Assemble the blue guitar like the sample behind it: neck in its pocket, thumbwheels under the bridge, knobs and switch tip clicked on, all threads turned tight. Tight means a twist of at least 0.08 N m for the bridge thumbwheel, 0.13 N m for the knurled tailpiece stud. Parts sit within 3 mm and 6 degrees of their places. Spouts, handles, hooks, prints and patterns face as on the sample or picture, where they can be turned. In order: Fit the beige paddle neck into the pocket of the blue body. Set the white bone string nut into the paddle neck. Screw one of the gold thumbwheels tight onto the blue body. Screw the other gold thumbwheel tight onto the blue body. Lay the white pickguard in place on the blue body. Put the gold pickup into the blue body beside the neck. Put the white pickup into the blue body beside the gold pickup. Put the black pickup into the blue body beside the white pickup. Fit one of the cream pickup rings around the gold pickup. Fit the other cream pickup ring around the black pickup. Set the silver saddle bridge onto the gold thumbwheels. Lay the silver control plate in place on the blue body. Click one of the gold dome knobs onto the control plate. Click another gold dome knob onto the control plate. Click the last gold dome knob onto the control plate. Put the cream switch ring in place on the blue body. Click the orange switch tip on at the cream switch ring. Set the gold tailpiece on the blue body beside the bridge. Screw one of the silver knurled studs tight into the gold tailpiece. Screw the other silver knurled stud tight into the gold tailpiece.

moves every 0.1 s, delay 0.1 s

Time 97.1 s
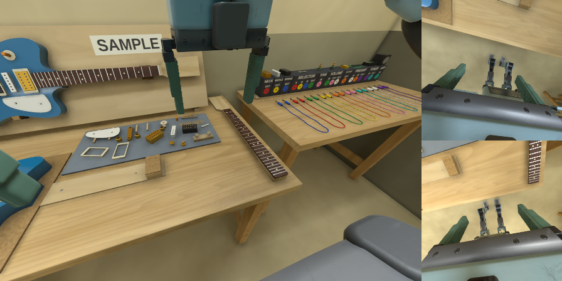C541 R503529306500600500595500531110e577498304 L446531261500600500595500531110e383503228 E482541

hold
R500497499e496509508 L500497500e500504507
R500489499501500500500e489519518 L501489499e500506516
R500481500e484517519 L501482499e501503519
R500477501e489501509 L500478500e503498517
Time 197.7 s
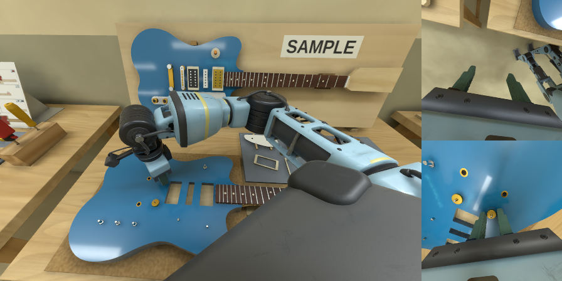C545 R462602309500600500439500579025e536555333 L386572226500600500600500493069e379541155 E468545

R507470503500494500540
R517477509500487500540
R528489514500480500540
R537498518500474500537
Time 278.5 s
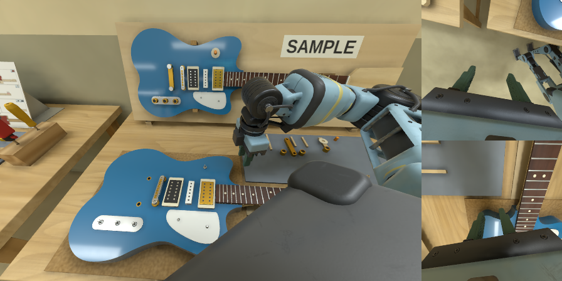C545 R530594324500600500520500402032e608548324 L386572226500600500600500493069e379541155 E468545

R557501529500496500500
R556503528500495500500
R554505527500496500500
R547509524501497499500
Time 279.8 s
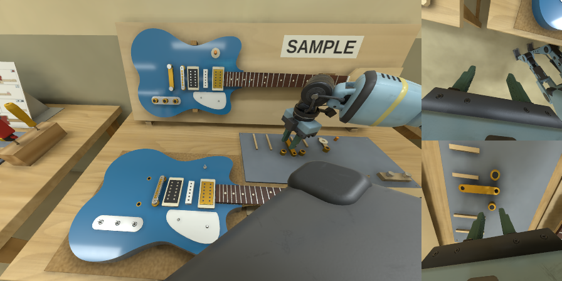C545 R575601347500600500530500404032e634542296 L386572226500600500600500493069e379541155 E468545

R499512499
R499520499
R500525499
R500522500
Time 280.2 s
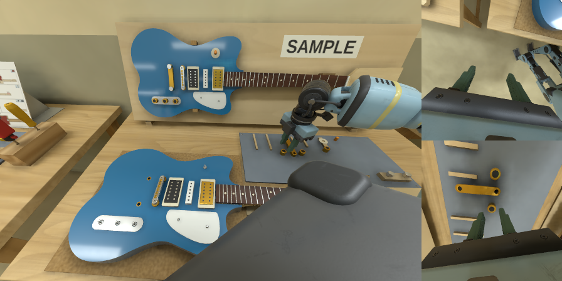C545 R575606347500600500530500404032e634543297 L386572226500600500600500493069e379541155 E468545

R500515500
R500507500
hold
hold
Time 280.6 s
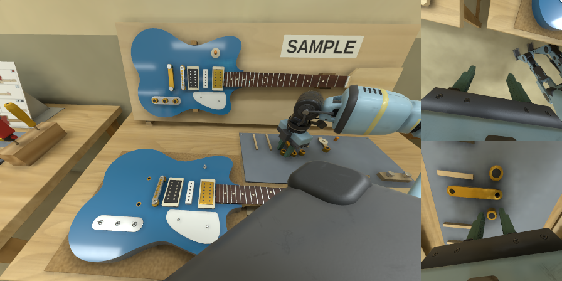C545 R575613347500600500530500404032e633543298 L386572226500600500600500493069e379541155 E468545

R500500500500500500479
hold
hold
hold
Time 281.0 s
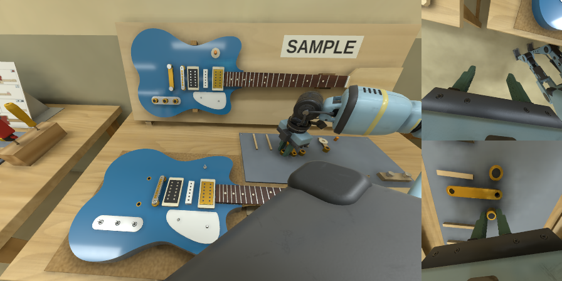C545 R575613347500600500530500404021e633543298 L386572226500600500600500493069e379541155 E468545

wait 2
R500491500
R500480500
R499466499
R495457497
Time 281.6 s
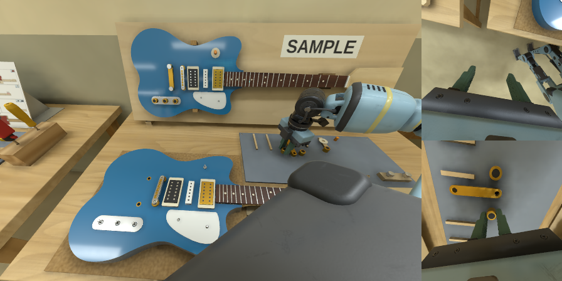C545 R575609347500600500530500404021e634543297 L386572226500600500600500493069e379541155 E468545

R484462491499499500500
R471475485
R457488478500498500500
R447496471500498500500
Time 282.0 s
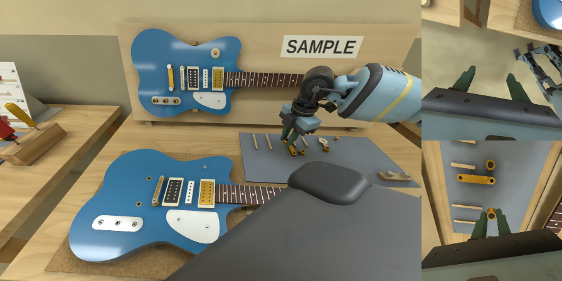C545 R568593343500600500530500405021e632543299 L386572226500600500600500493069e379541155 E468545

R443500468500498500500e471508537
R442501468500497500500e464506540
R441500468500497501500
R442501467499498501500
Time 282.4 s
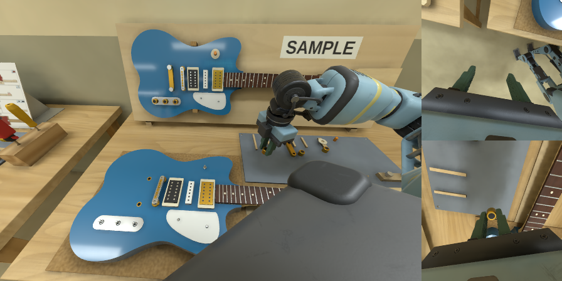C545 R544593330500600501534501406021e619547315 L386572227500600500600500493069e379541155 E468545

R442500468499498501500
R442500469500497500500e435505535
R442500468500497500500e430502529
R442500468e427502521
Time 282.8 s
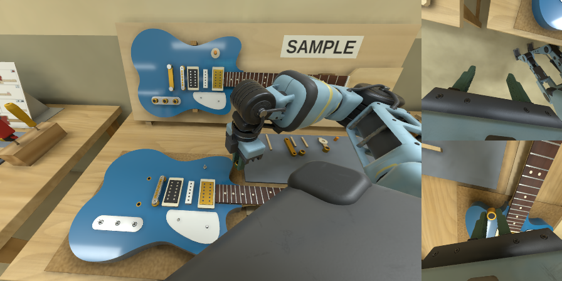C545 R518592315500600500538500407021e593549331 L386572226500600500600500493069e379541155 E468545

R442500468500498501500e426502513
R442500468500497501500e425502505
R441500468500497501500e426500498
R441500468499497501500
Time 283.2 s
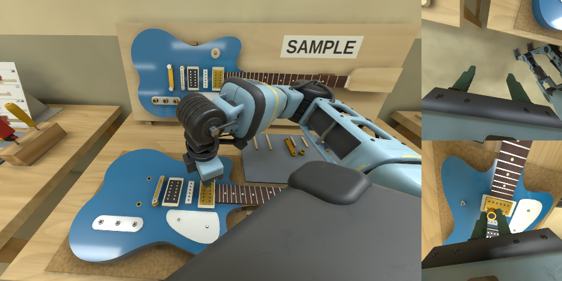C545 R493593301501600500541500409021e561550337 L386572227500600500600500493069e379541155 E468545

R442500468
R442500469500498501500
R445502471500497501500
R452504473
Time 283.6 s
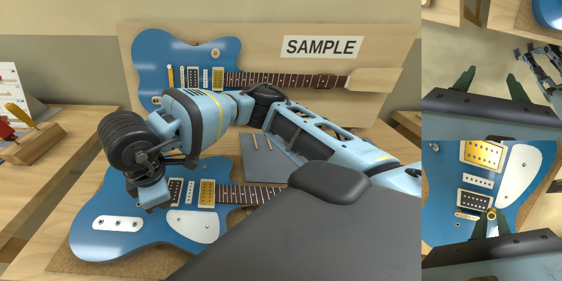C545 R468593286500600500544500410021e530550331 L386572227500600500600500493069e379541155 E468545

R465506481
R478506489
R490503495
R497501499
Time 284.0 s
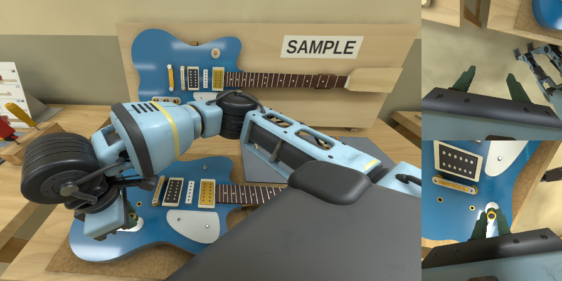C545 R452595277500600500545500411021e515550323 L386572227500600500600500493069e379541155 E468545

hold
hold
hold
hold
R500506500
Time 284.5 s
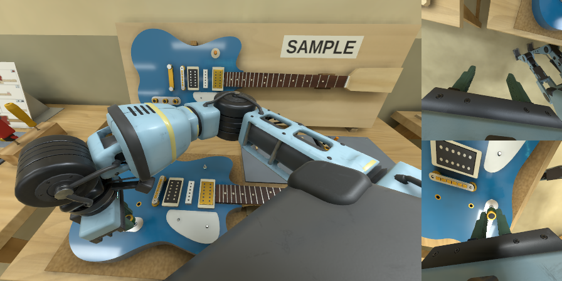C545 R451595276500600500546500411021e514551322 L386572227500600500600500493069e379541155 E468545

R499512501
R499513501
R500511500
R500510500
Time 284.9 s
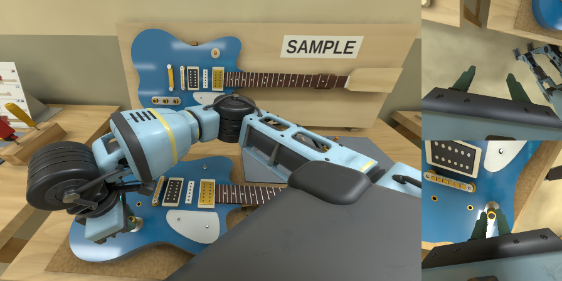C545 R451600277500600500546500411021e514553322 L386572227500600500600500493069e379541155 E468545

R500510500
R500509500
R500512500
hold
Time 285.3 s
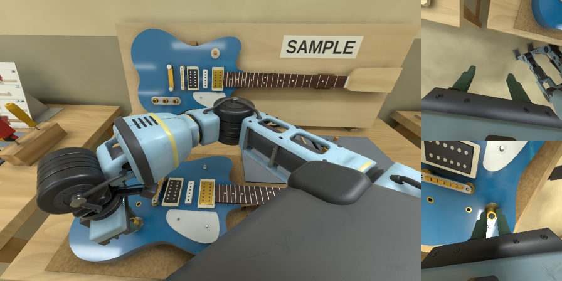C545 R451602277499600500545500411021e514554322 L386572227500600500600500493069e378541155 E468545

R500511500
R500510500500500499500
hold
hold
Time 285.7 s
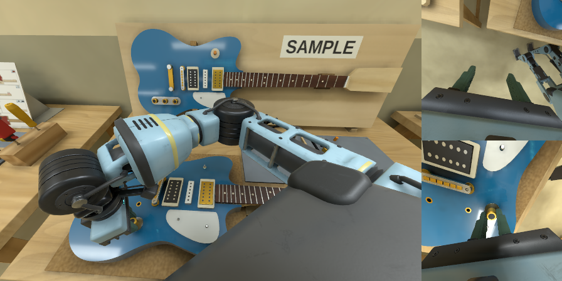C545 R451602277500600500546500411021e514555322 L386572227500600500600500493069e378541155 E468545

R500504500
R500499500
R500498500
hold
